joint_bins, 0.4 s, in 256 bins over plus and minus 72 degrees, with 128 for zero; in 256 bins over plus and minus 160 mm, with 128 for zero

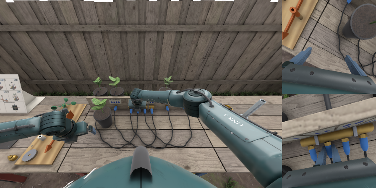R joints 75 -2 -106 53 -108 62 -116, 563 23 50, 25 -1 -97, 0 -100 1, 18. L joints 76 78 -103 136 52 -72 84, 333 301 134, 25 8 -96, 30 -96 -1, 110. Torso joints 473. Base. Head 0 41. Camera 112 0 608, 75 0 -66, 0 -100 0

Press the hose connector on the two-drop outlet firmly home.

129 131 127 136 127 130 134 0 128 128 128 129 127 128 128 255 128 128 128 128 128 128
